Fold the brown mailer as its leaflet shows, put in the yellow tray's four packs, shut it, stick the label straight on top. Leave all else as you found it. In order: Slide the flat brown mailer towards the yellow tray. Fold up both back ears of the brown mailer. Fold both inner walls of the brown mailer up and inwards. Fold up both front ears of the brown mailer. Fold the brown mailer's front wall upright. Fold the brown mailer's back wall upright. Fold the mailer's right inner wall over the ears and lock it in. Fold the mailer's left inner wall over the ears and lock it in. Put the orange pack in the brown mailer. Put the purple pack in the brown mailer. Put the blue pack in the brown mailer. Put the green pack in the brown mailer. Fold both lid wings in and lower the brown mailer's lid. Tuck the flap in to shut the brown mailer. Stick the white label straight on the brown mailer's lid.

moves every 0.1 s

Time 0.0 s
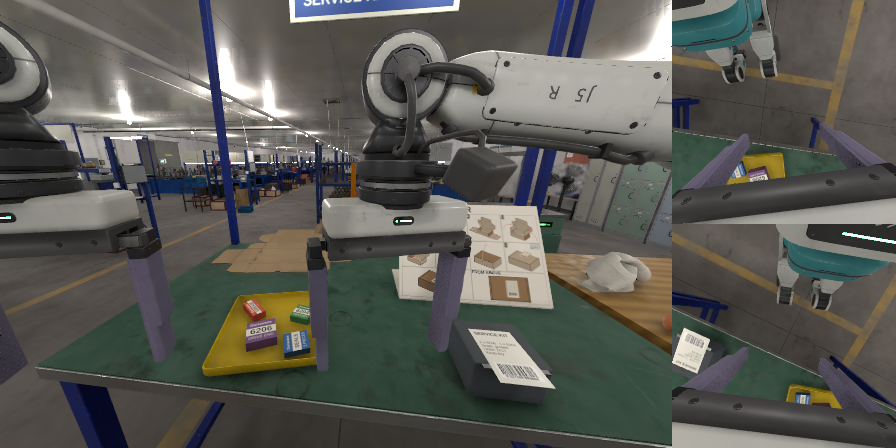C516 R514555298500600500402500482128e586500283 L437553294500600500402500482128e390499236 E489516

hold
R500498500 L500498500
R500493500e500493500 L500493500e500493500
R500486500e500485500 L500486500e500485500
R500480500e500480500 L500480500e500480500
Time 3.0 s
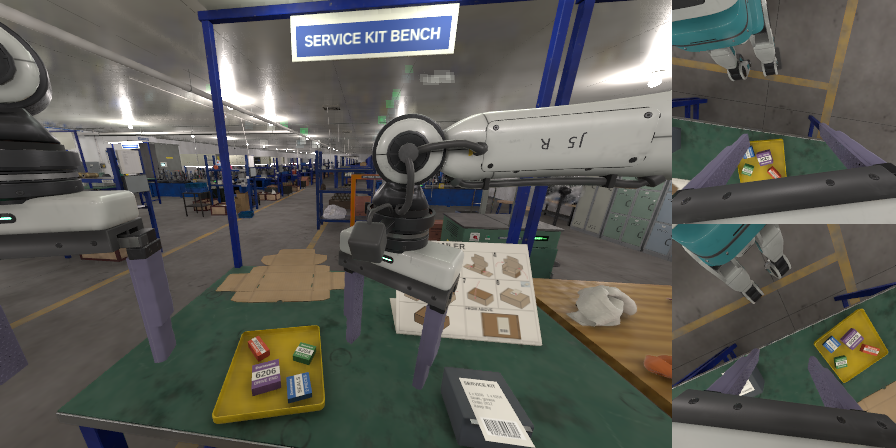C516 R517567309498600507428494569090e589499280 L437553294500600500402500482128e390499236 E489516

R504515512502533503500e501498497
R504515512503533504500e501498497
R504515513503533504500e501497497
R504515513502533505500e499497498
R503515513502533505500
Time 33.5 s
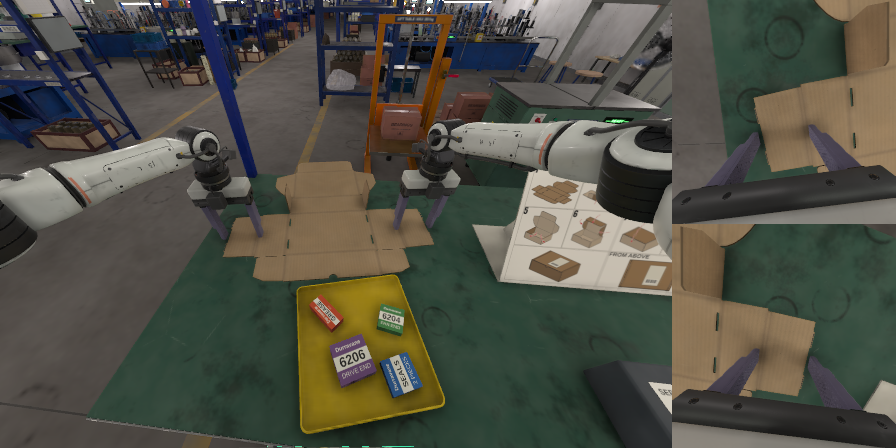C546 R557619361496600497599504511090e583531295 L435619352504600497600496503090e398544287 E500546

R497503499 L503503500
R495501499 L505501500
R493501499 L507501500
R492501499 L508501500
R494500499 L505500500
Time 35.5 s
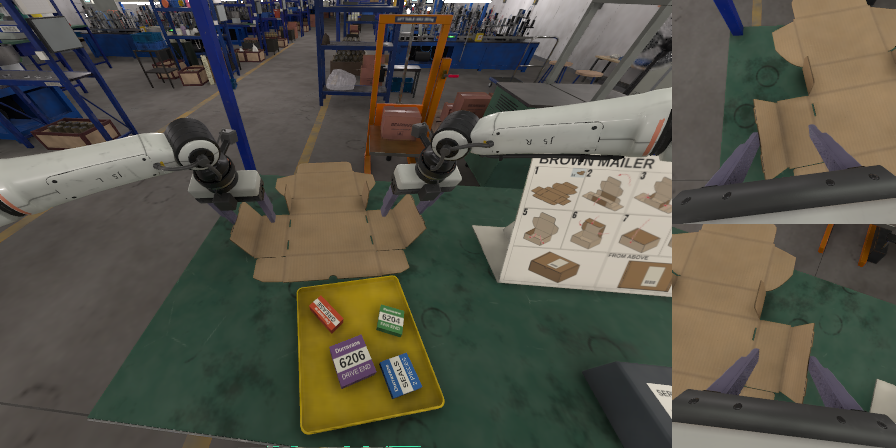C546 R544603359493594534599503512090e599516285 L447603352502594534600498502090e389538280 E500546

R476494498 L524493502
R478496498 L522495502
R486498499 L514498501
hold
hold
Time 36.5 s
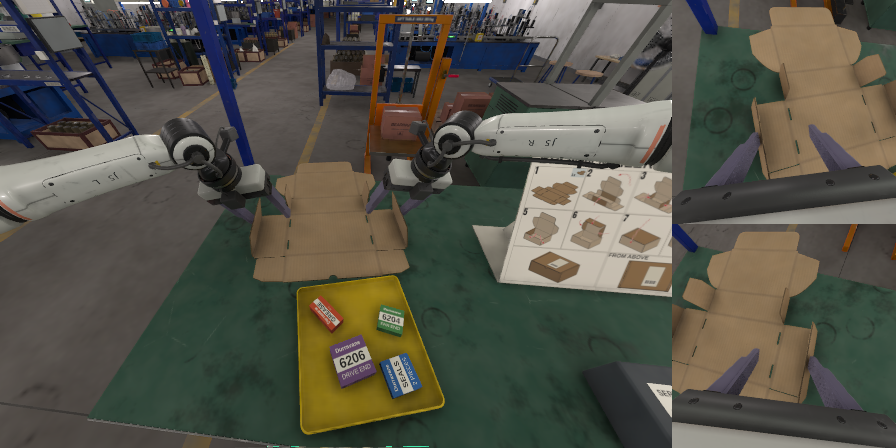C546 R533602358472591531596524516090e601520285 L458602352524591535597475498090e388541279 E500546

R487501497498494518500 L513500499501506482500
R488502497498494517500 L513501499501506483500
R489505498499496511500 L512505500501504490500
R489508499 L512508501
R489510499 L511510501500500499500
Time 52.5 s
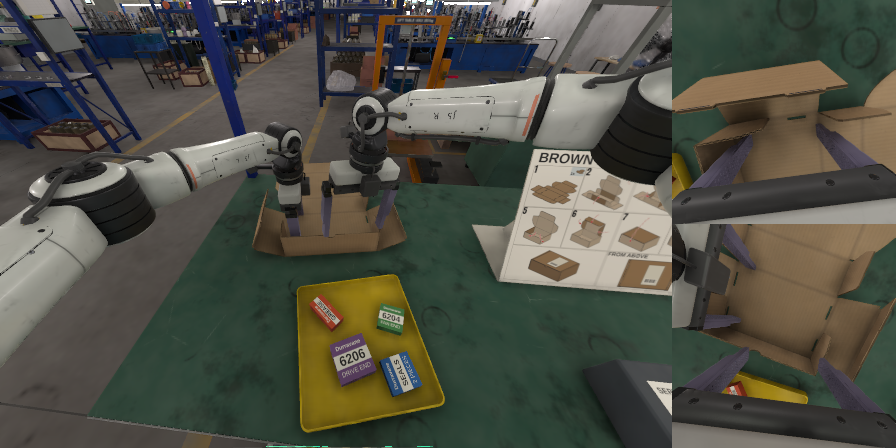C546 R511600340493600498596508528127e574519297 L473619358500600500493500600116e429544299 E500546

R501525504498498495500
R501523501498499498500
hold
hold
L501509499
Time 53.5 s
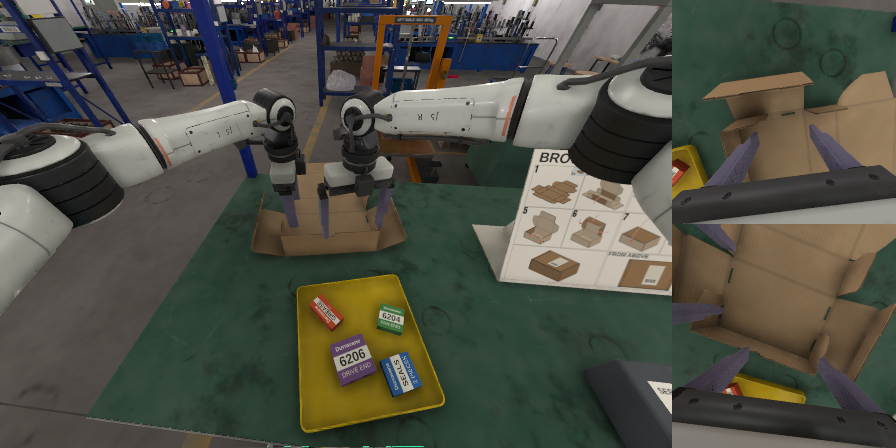C546 R510601340498600497596503528126e569520297 L472601361500600509493491599092e424536298 E500546

L490471526506500501500
L485486539506500501500
L482497546506500501500
L482504544506500500500
L489519528505500500500
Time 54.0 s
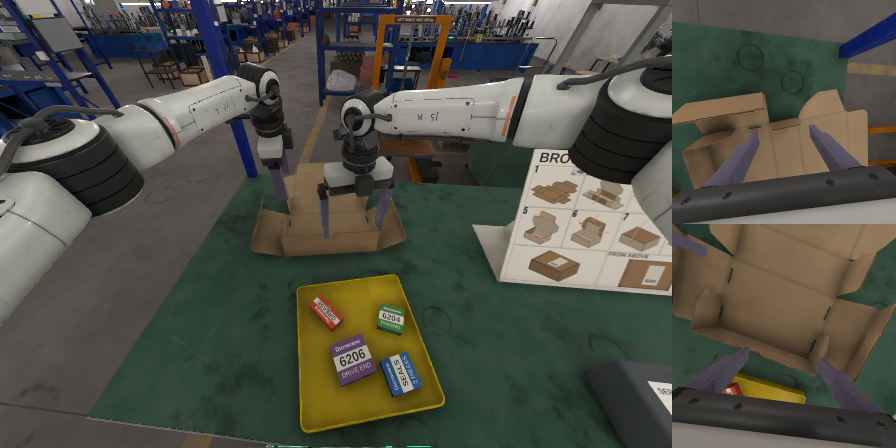C546 R510601340498600497596503528126e569519297 L463596380499598520493480598092e432532299 E500546

L497533512504500501500
L500540504503500501500
L500538502
L500524498501500500500
L501508493
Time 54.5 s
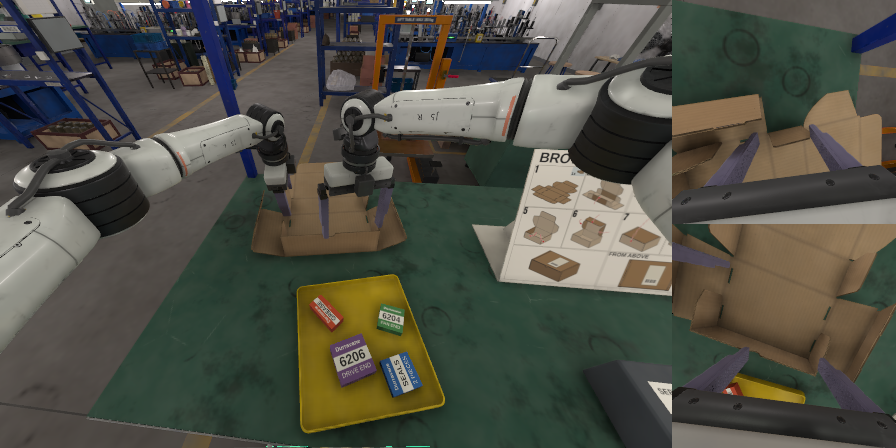C546 R510601340498600497596503528126e569519297 L463611380499597525493475597092e429540299 E500546

L501496489498500500500
L502492484494500500500
L502491481492500499500
L503492479491500499487
L503494478489500500500
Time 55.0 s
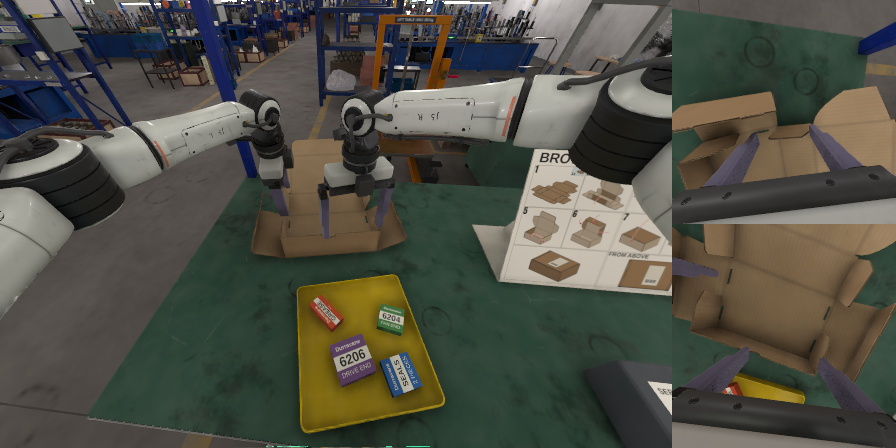C546 R511601340498600497596503529126e570520297 L464604372499598517492483598093e424537298 E500546

L503495478487501499500
L504497477486501499500
L503499478486500499500
L504502479485500499500
L504504481486500499500
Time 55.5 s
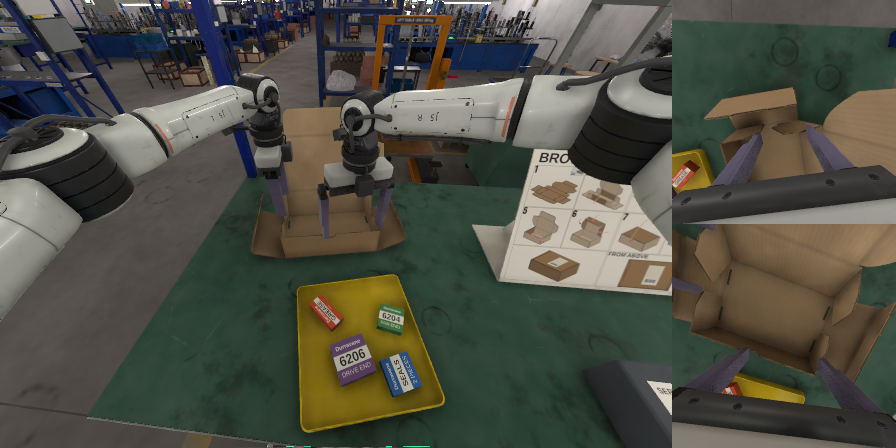C546 R510601340498600497596503529126e569520297 L465599363501600498492502600080e428534299 E500546

L504508482490501500500
L504512482493501500500
L503515482
L502518483
L501521489501501500500
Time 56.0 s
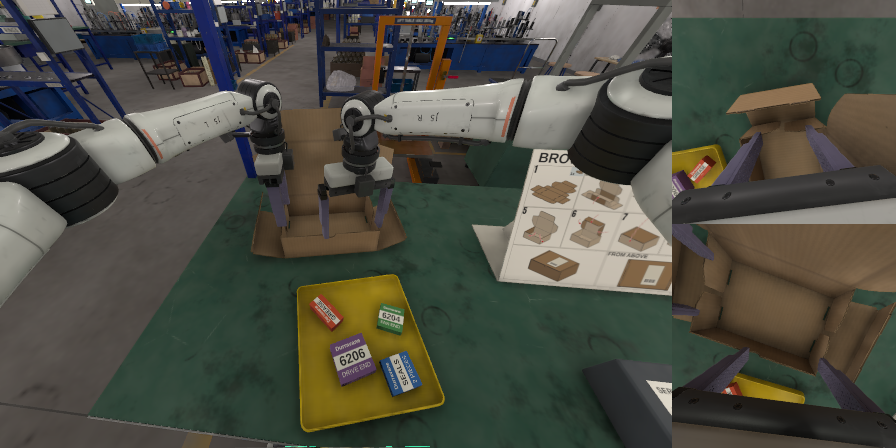C546 R510601341498600497596503529126e569520297 L466601354500600495492505600079e423535298 E500546

L501523494506501500500
L501521497503500500500
hold
hold
R501507501
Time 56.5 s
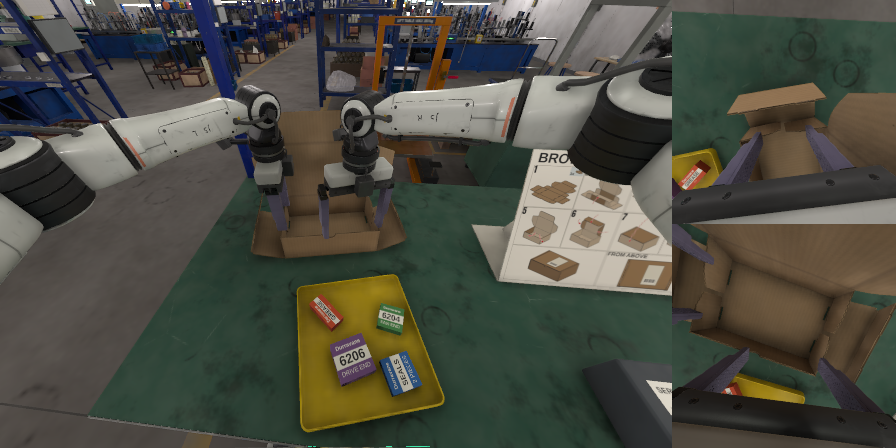C546 R510601341498600497596503529126e569520297 L466602353500600502492498600079e417535297 E500546

R502492501499500502500
R509474506504501507500
R516460512509501512497
R523461517510501513500
R526468520509501512500e544491481
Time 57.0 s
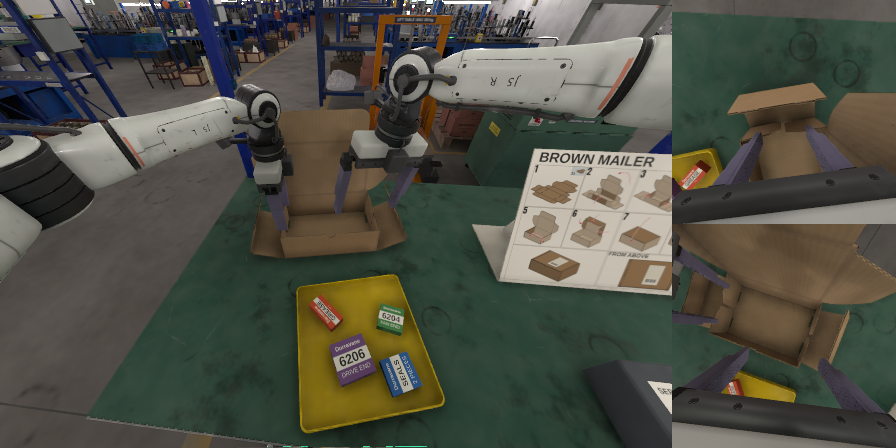C546 R519584345481598510594515529127e586513291 L466601353500600502492498600079e416535296 E500546

R530481526509501512500e541500481
R533494531510501512500
R534505533510501512500
R530513533510501513500
R518527528510502512500
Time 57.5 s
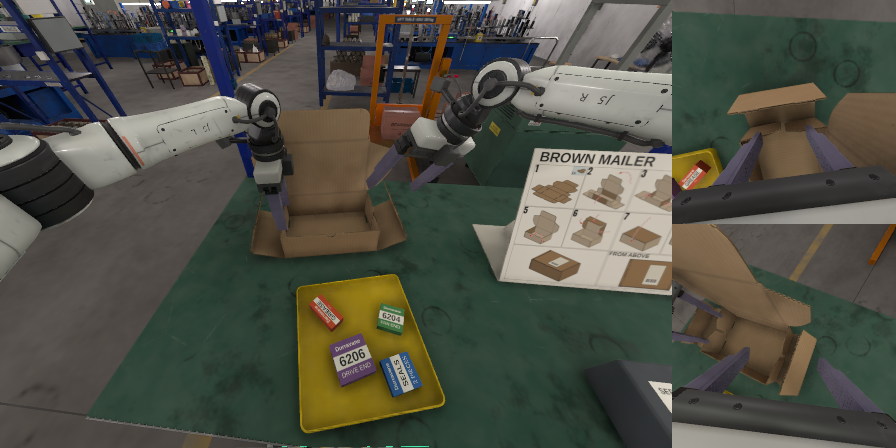C546 R536583361459586529589532532124e606520282 L466601353500600502492498600079e416535296 E500546

R505540522510502512500
R495546517510501512500
R492545514509501511500
R485537509506501507500
R480527504
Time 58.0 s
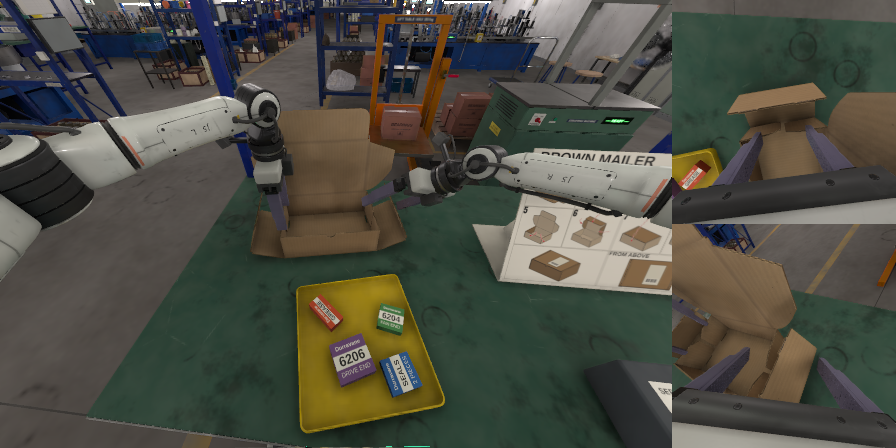C546 R531604367446573542583542536124e611537280 L466601353499600502492498600079e416535296 E500546

R480510501500500501500
R485495500499499502500
R487487499499498504500e499495501
R487485499499496505496
R487486499499495506500
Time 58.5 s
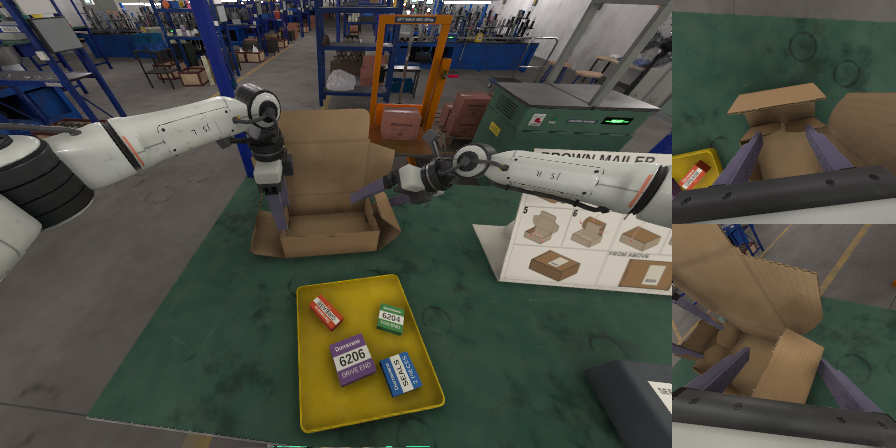C546 R523599366439569539579547539122e609537282 L466601353500600502492498600079e416535296 E500546

R489489500499496507488
R490492500499496507500
R489494501500496506492
R488497502500497504500
R489500502500498503500
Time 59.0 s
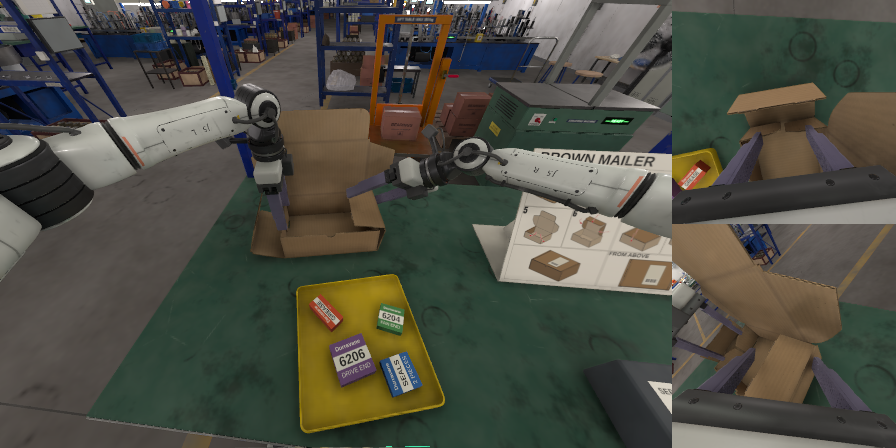C546 R517595365430563534571556543104e608542282 L466601353500600502492498600079e416535296 E500546

R493501502
hold
hold
R502506504502500500471
R505509506503501499467
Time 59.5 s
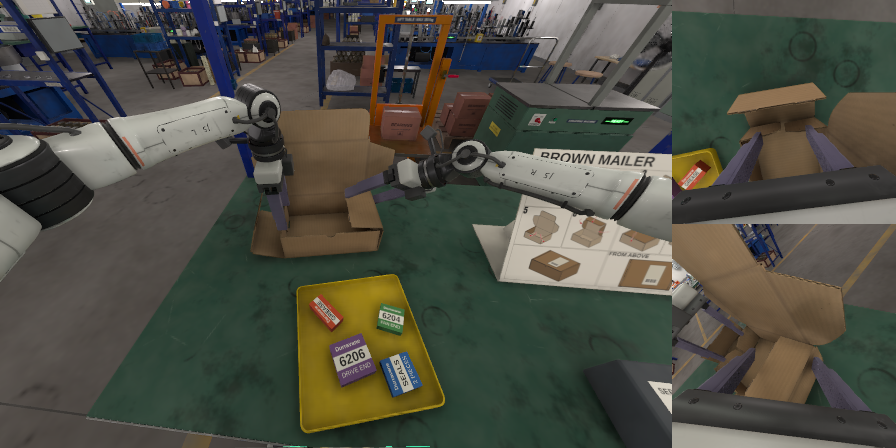C546 R517596366430562536571555545104e608543283 L466601353500600502492498600079e416535296 E500546

R504511506502503495500
R501509505501506491463
R498508505501508488500
R498508505501510486460
R499507505501511485500
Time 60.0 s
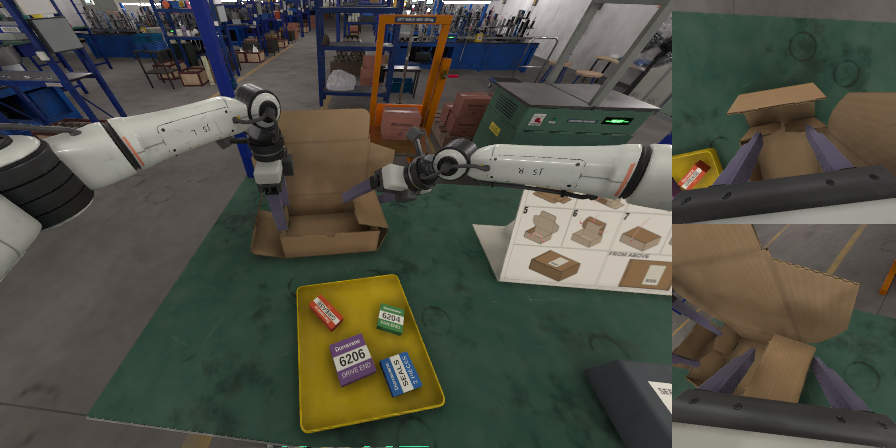C546 R518600368450573547586537535104e604531286 L466601353500600502492498600079e416535296 E500546

R500507505501511485500
R500506505501511485460
R499506506501512485490
R499508510501513486490
R502511514502515488490e462493513
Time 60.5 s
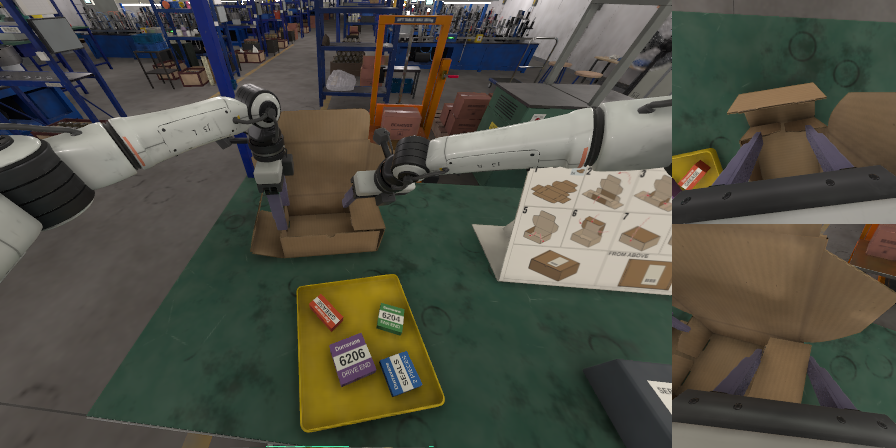C546 R517603369480581556597508523081e588519292 L466601353500600502492498600079e417535296 E500546

R505515513502515491490
R505519509501512494500
R505522506500506498490 L499520498
R506528507499505501490
R504535507500505502490
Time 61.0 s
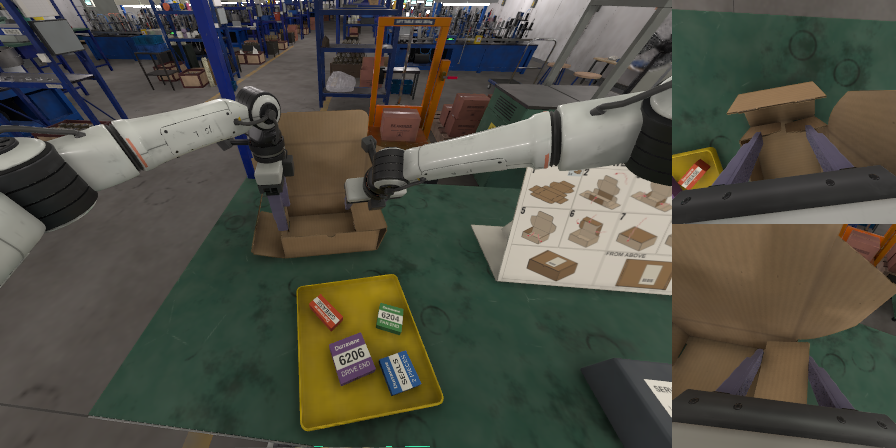C546 R519606372493579561599498515077e580519296 L466602354500600502492498600079e417536297 E500546

R504542509501505503490
R505546509500506503500e499534506
R500506505498500499500e499499500 L500506506499500500500
hold
hold
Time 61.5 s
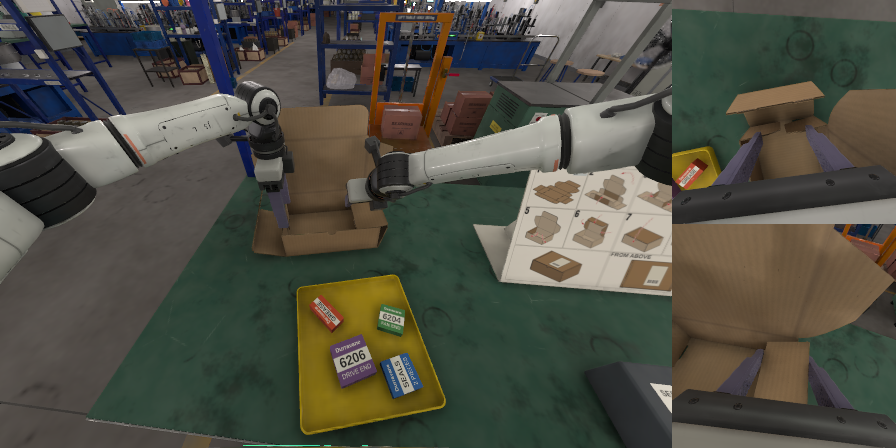C546 R519605372490576564599499516076e582519293 L467601354501600502491498600079e417535296 E500546

R501505498 L499506499
hold
R500505498 L500506499
R496505497
R493505496498501499526
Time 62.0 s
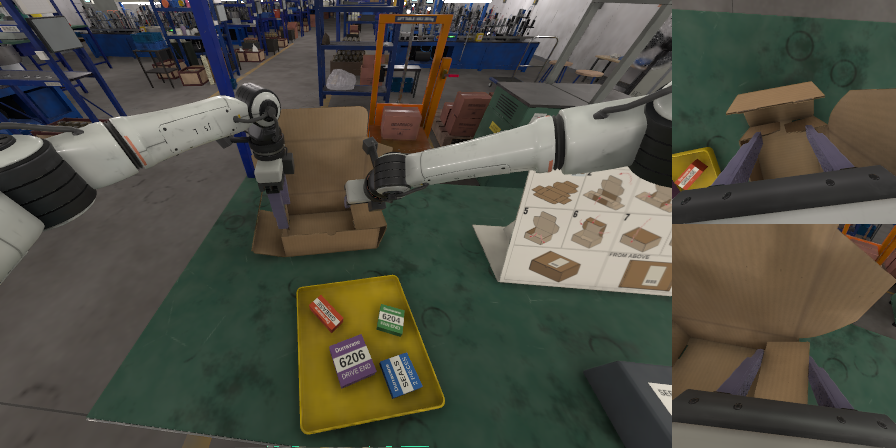C546 R518606372492577564599498515076e581519294 L467601354500600502491498600080e417535296 E500546

hold
hold
hold
R499503500 L499506499
hold
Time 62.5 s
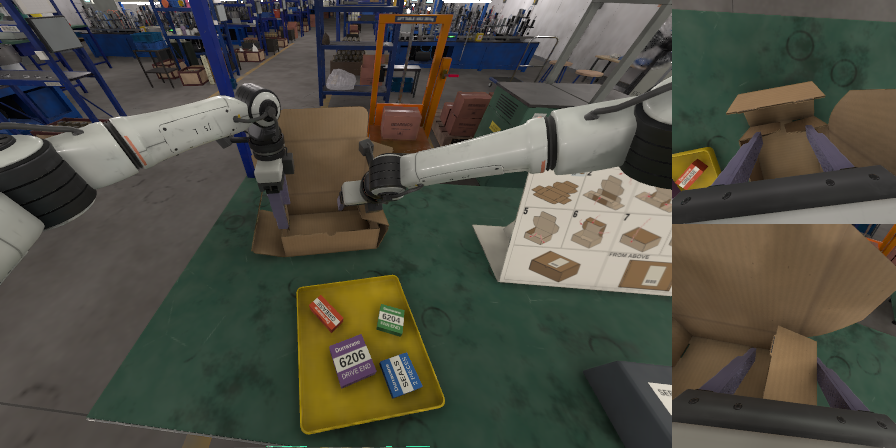C546 R517607371492578563599498515102e579520294 L467601354500600502491498600080e417535296 E500546

R498500499497499503500 L499508498498500500500
R497496496492496508500 L498512495497498500500
R497493495491494513500 L498517493497497501500
R497491495494491515500 L498522492
R497492495497489514500 L499524491
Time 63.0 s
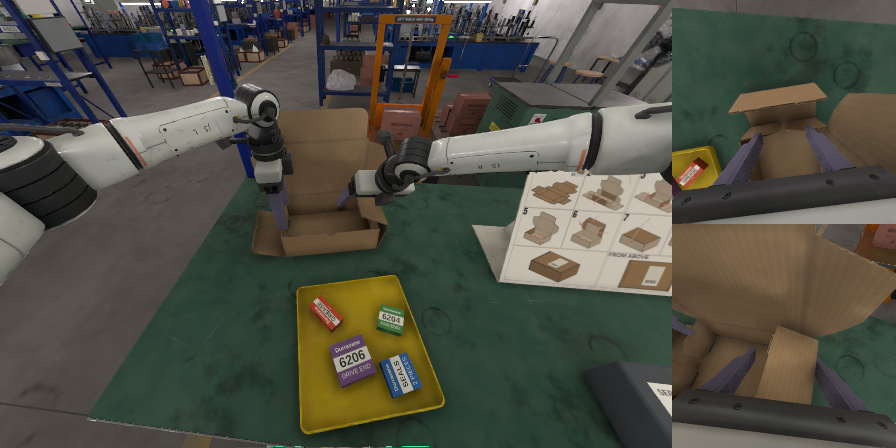C546 R516603368470580552595520525102e589521292 L466602353500600501489499599078e417535296 E500546

R497492496498489514500
R498492497498490514500 L500525492
R500492497499490515500
R501494498499490514482
R503497500498491511500
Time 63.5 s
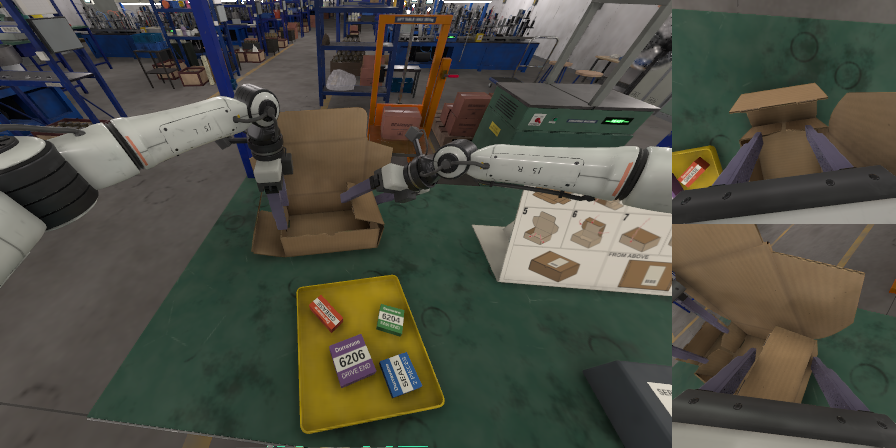C546 R516599366441570541580544540102e604532286 L466602353500600500489500599078e417535296 E500546

R503498502498494507468
R503501503499497504500
R497503501
R497506502498500501500
R496505502
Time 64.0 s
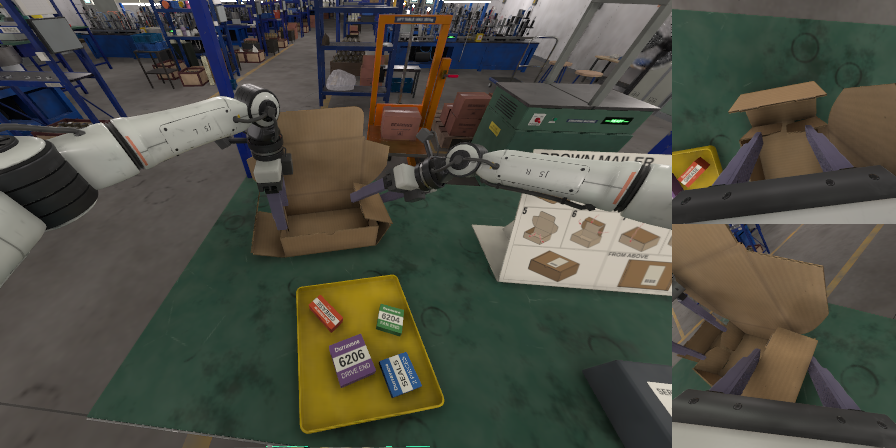C546 R520600368438568540578545543086e606538284 L465602353500600500489500599078e417535296 E500546

hold
R494501499497500502500
R493500499
hold
R499502501500500500500
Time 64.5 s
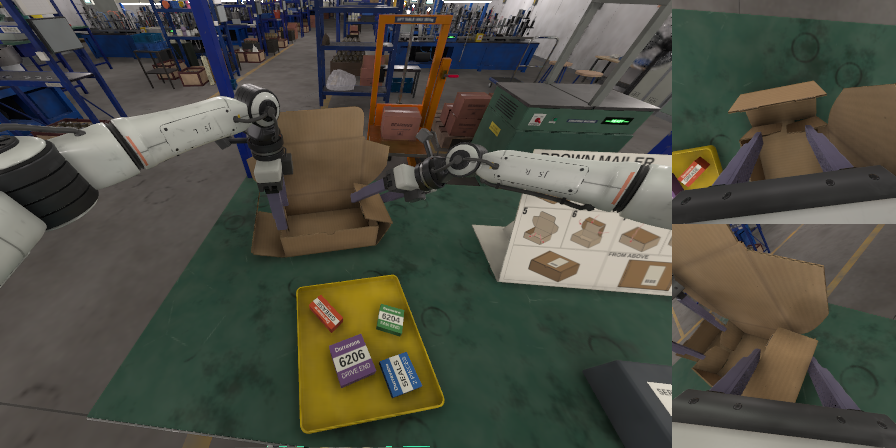C546 R521600368439568540578545543086e606538284 L466602353500600500489500599078e417535296 E500546

hold
R498501501
hold
R500501501500500500500
hold
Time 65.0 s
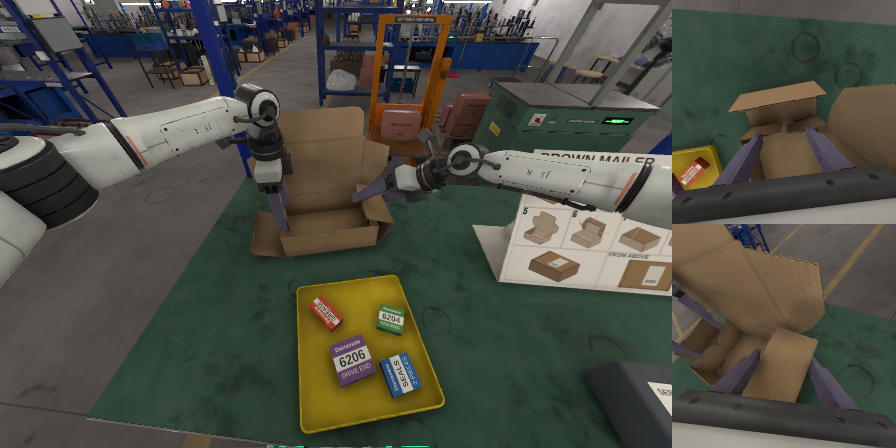C546 R522601369439569540578544544085e607538283 L466602353500600500489500599078e417535296 E500546

R498501501
hold
hold
R498501501500500500523
hold
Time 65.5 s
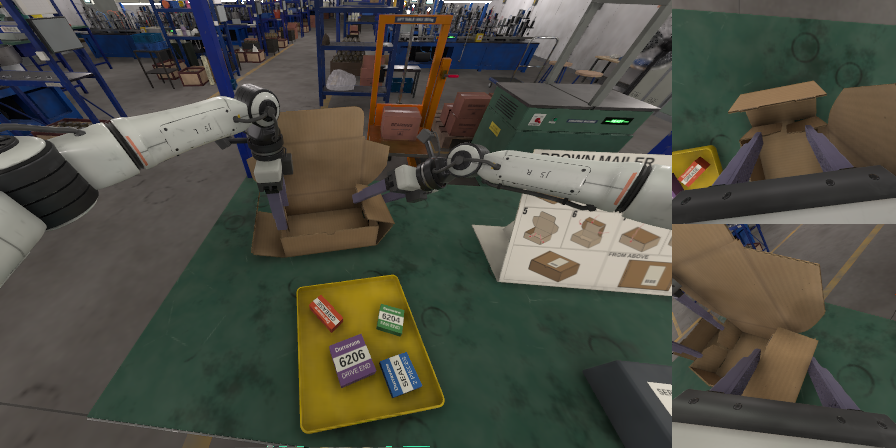C546 R522601369439569540579544544085e607538283 L466602353500600500489500599078e417535296 E500546

hold
hold
hold
hold
R499501501498498502500 L499524494
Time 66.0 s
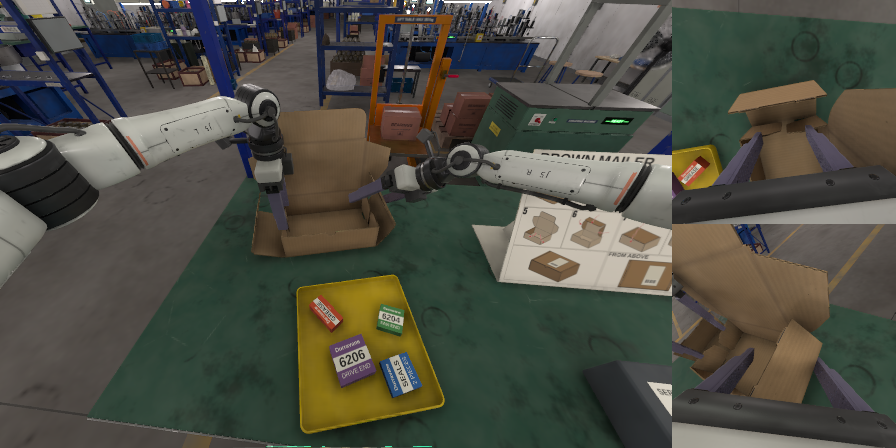C546 R521601368439568540578545544108e607538284 L466602353500600500489500599078e417535296 E500546

R499498500495495504500 L499522496
R496495501495493506500 L498522497
R490492502497493507500
R487492503499494507500
R487494503499495507500
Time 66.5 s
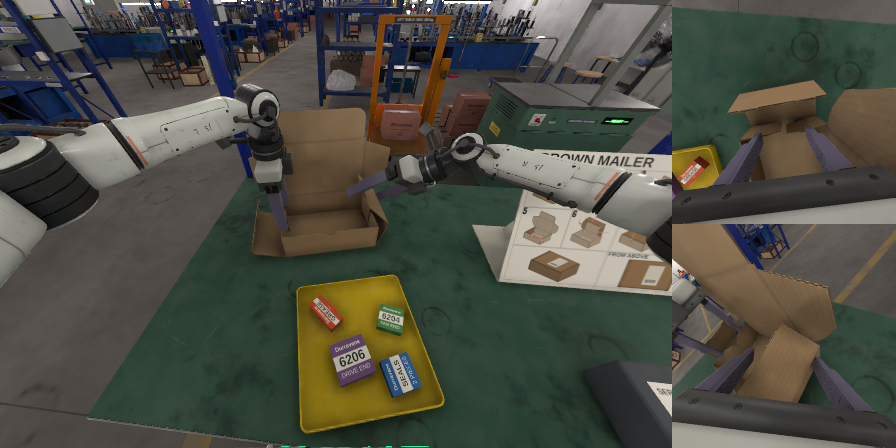C546 R517596369427562528566556549108e604544285 L466602353500600500489500599079e417535296 E500546

R490497502499496506476
R497502504
R502505505500499501461
R503508505 L499522496
R502510505
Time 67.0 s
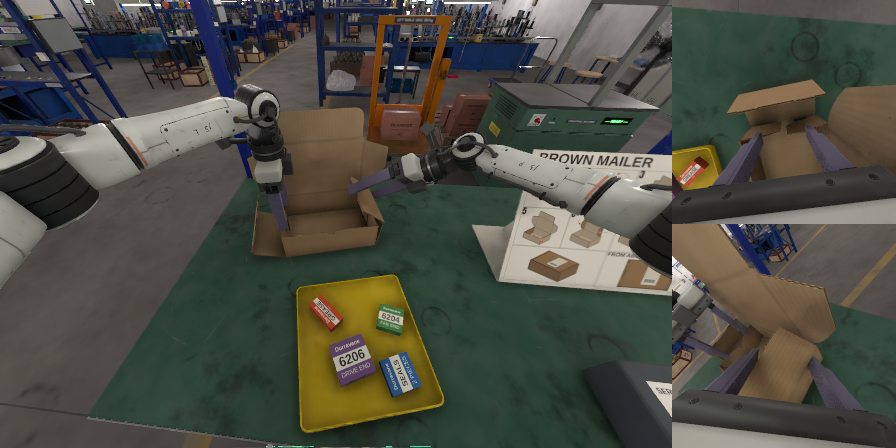C546 R517596370424559526563559551093e602547286 L466602354500600500488500599079e417536297 E500546

R503511506
R501512506
R499511505
hold
hold
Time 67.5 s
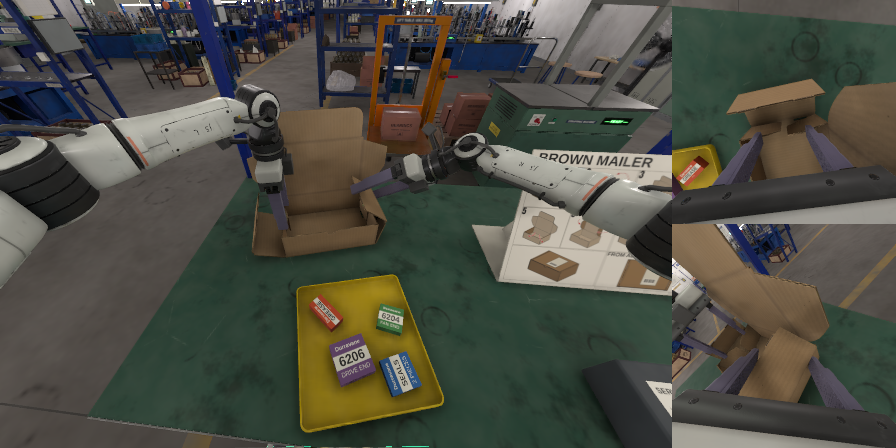C546 R519596371424559526563558552093e602548287 L466602354500600500488500599079e417536297 E500546

R499503503499500500500
hold
hold
hold
R499502502
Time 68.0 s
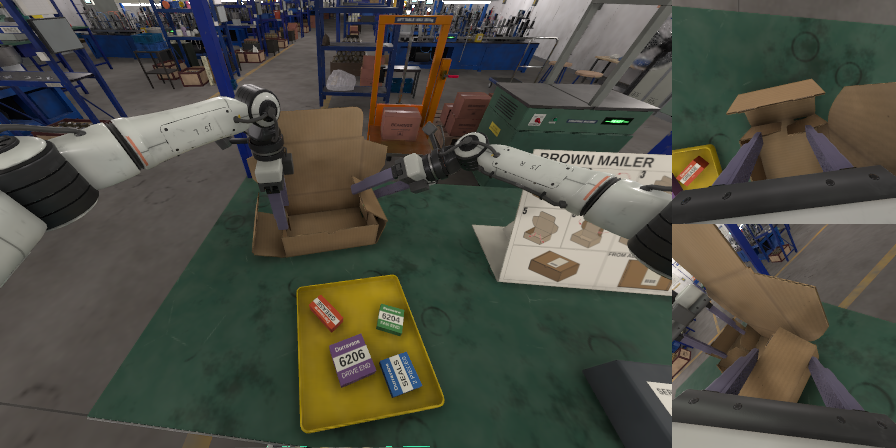C546 R519596371424559526563558552093e602547286 L466602353500600500488500599079e417535296 E500546

hold
R499502502500500500500
hold
R499502502500500500519
hold
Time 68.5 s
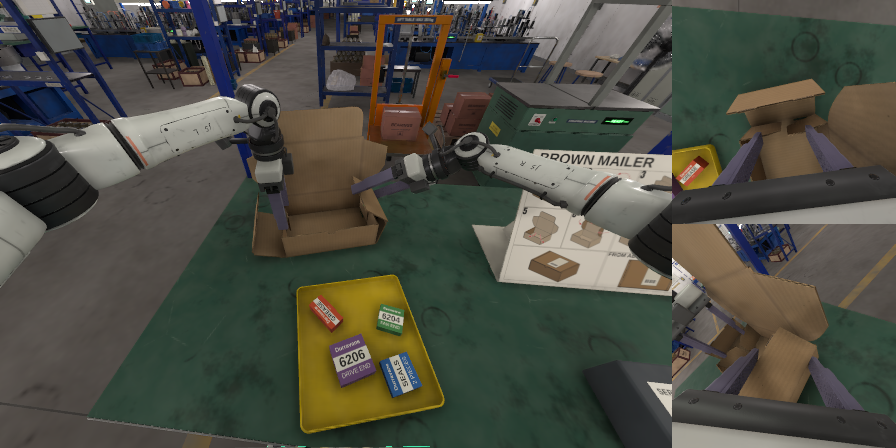C546 R519596371424559526563558552093e602547286 L466602353500600500488500599079e417535296 E500546

hold
hold
hold
hold
hold
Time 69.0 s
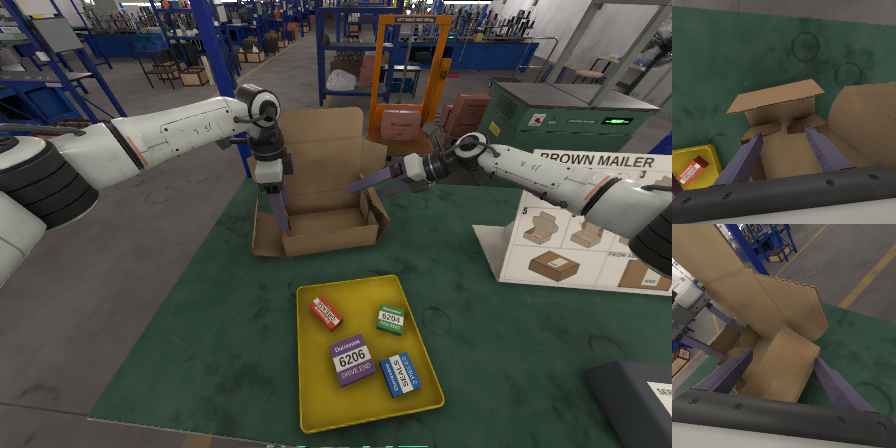C546 R519596371424559526563558552112e602547286 L466602353500600500488500599079e417535296 E500546

hold
hold
hold
R499503503499500500500
R499504503498500500500
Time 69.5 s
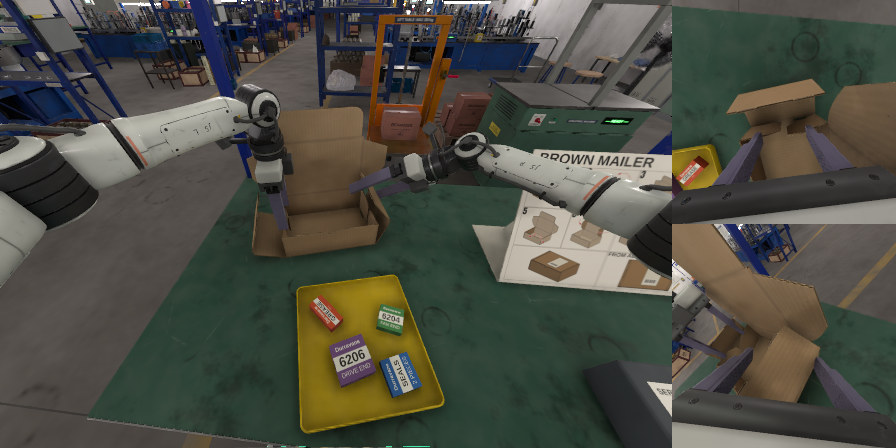C546 R519596371424559526563558551112e602547286 L466602353500600500488500599079e417535296 E500546

hold
hold
R494502501499496505500
R490501500497493510500
R490499499496493511500
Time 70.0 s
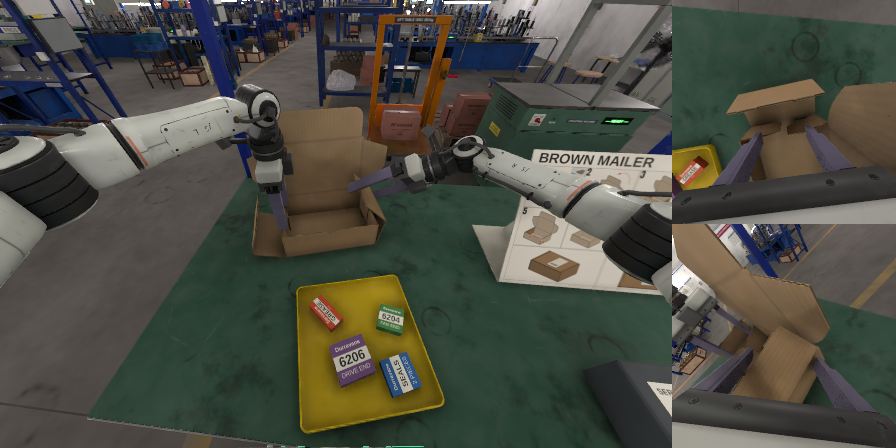C546 R517596371417553519554566553112e598551288 L466602353500600500488500599079e417535296 E500546

R492496498496494510500
R495498499498496506500
R497500501
hold
hold
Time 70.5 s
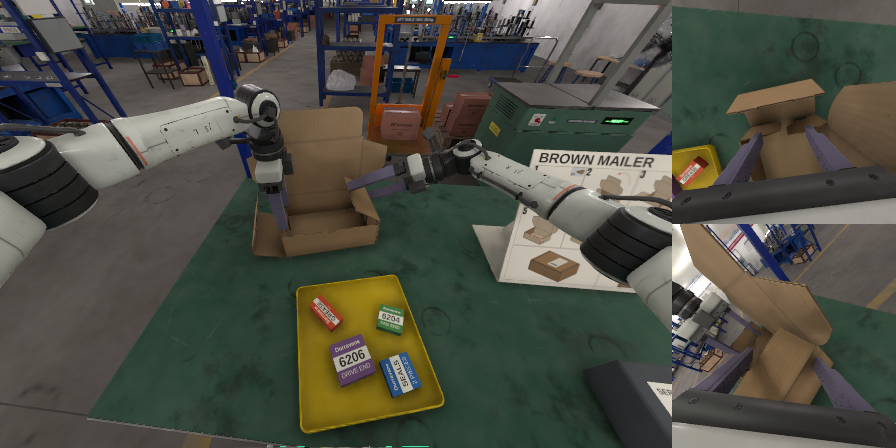C546 R515595370413547514547570554112e594554289 L466602353500600500488500599079e417535296 E500546

R499500502499500500474
hold
R499500502
L499522496498501500500
hold
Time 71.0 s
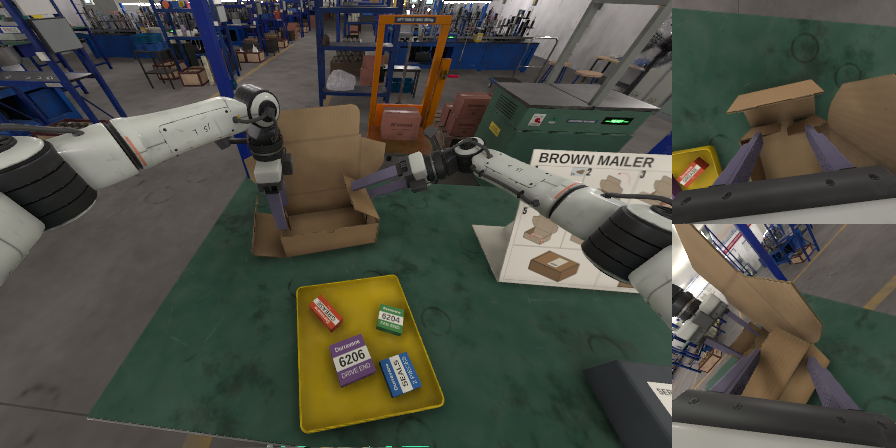C546 R516594370413548514547570553086e594553289 L465602353500600501488499599079e417535296 E500546

hold
hold
hold
R495505503503503495486
R495509506506506489484
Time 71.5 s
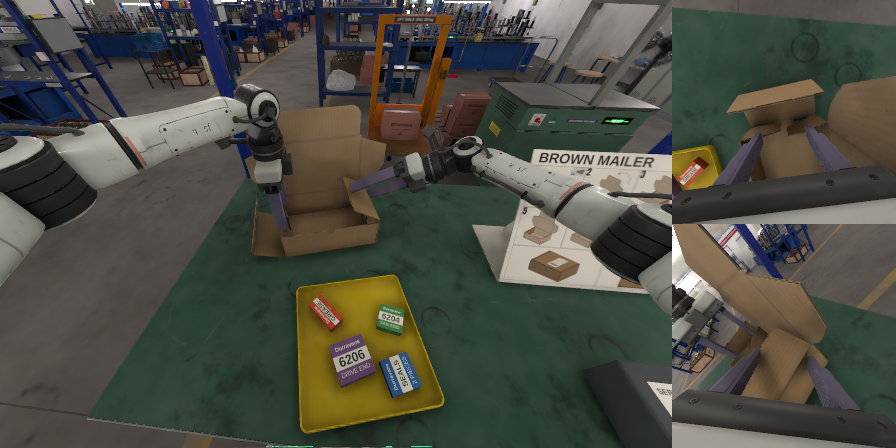C546 R516595371417553519554565554086e596552289 L466602353500600501488499599079e417535296 E500546

R496510508505508487500
R497511507503510486500
R499510506503510486483
R496508503502509486495
R496507503502509485500
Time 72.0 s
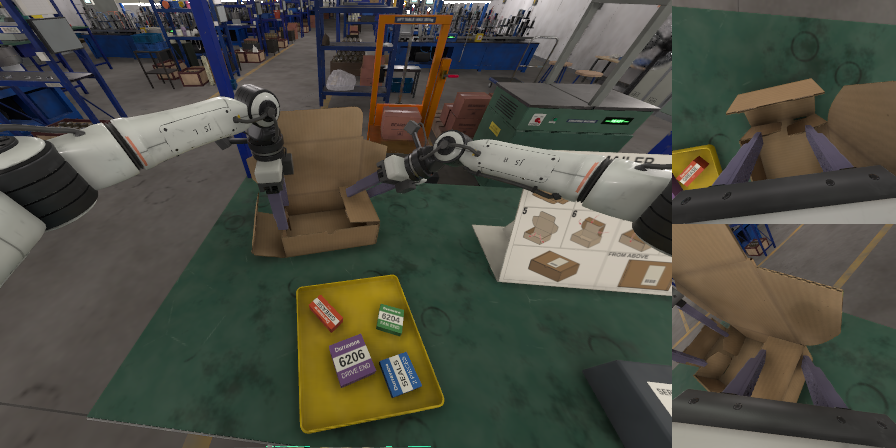C546 R515600374439571537578543545066e599540289 L466602353500600500488500599079e417535296 E500546

R496507503502509486500
R497507503502509487500
R498507503502509487495
R499506504502508488500e475471507
R498507504502508488495e473476506
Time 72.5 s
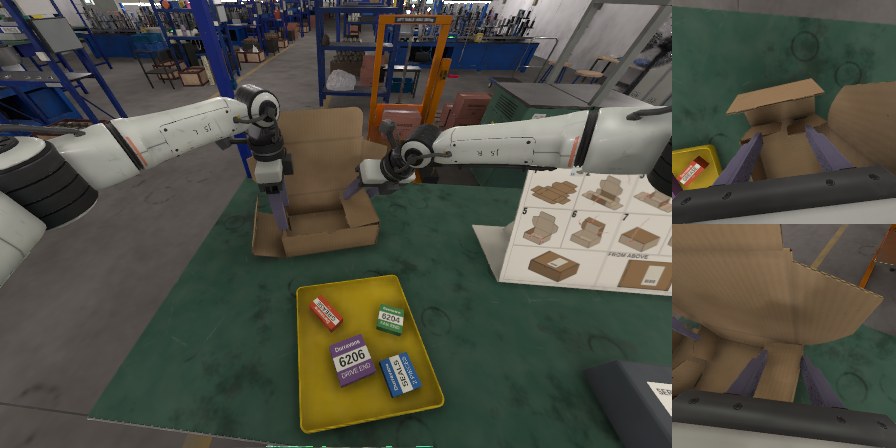C546 R515602375467580549593519531056e589523292 L466602353501600500488500599079e417536296 E500546

R499510506504509488500
R498512508505508489500
R498510507503505493500e483502505
Re496505502
hold
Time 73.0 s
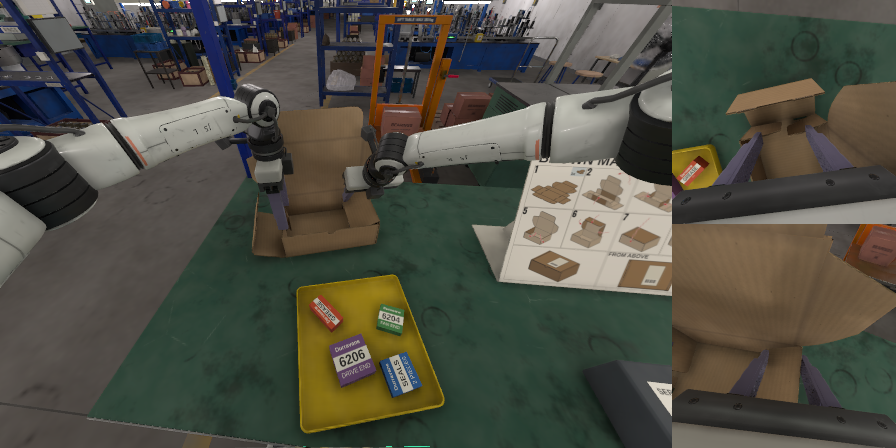C546 R515604377483581557597505522056e578519295 L466602353501600500488500599079e417535296 E500546

hold
R502509501500501498490e500507502
R504516501500503496483e498513503
R504520502e498514503
R503520503500501499486
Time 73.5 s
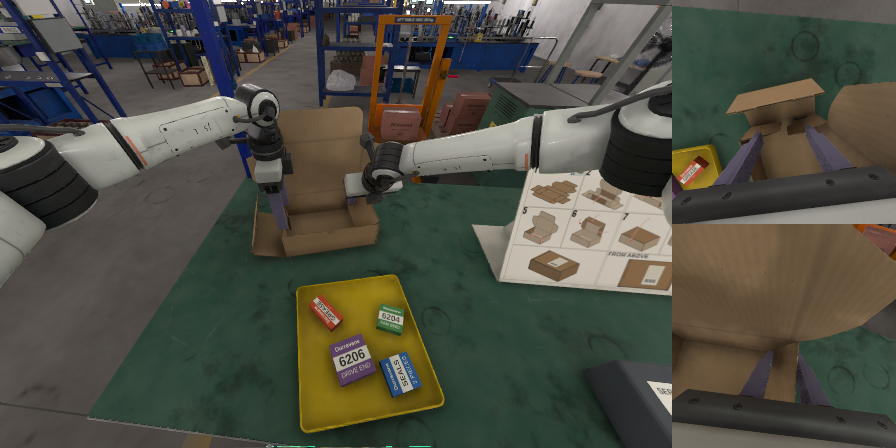C546 R517609378488581558598501519038e577523296 L466602354501600500488500599079e417536296 E500546

R500523503501500500500
R500523504503500501500
R500518504504499502500
R500511504504499501462e506512500
R501505503502500501500
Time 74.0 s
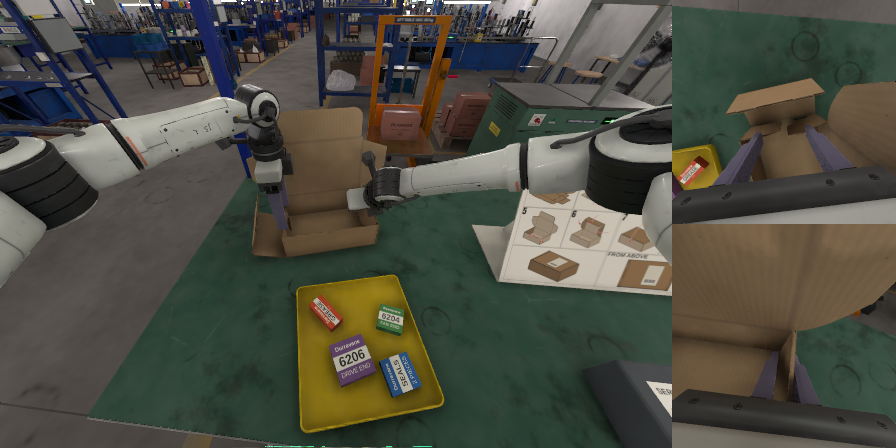C546 R519617379488577563598500519012e578529297 L466602353500600500488500599079e417536296 E500546

R494504501
R493504500500498503500
R496504501500496504500
R499504501500495505500
R500504502500495507500
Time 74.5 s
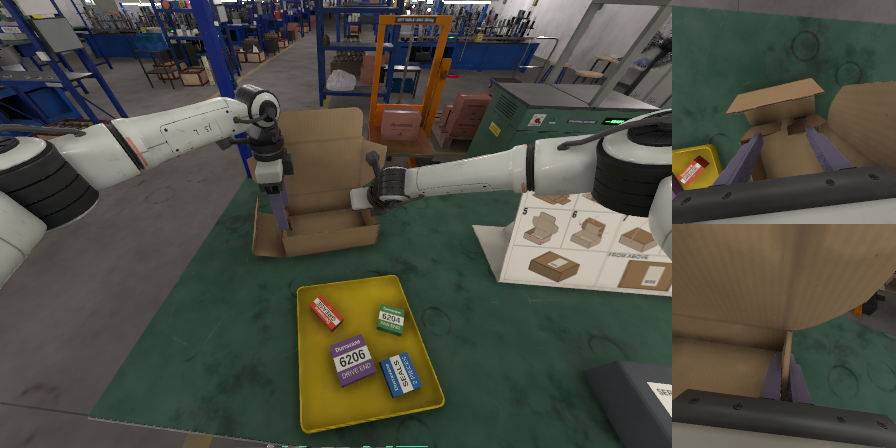C546 R521617379487576563598500520008e581529296 L467602353501600500488500599079e417536296 E500546

R500504501499495507500
R500504501 L497522497
R501504500499497505500
R502504500499499503500
R502504500500500502500
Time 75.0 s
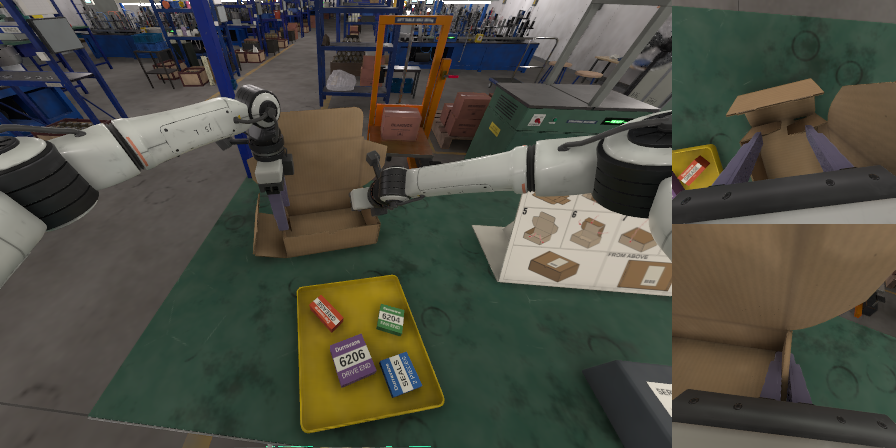C546 R521617380487576564598500520008e581530296 L466602353501600500489500599079e417536296 E500546

R502503500500501500500
hold
hold
hold
R500504502
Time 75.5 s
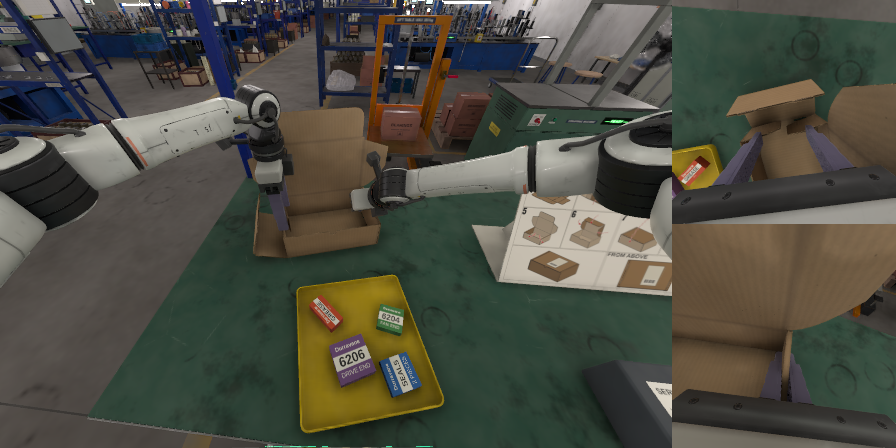C546 R521617379488576564598500519008e581529296 L466602353501600500489500599079e417536296 E500546

R500504502500500500508
R500508503502500501500
R500512504505499502500
R501516504508499502508
R502520504508499502500e507520499
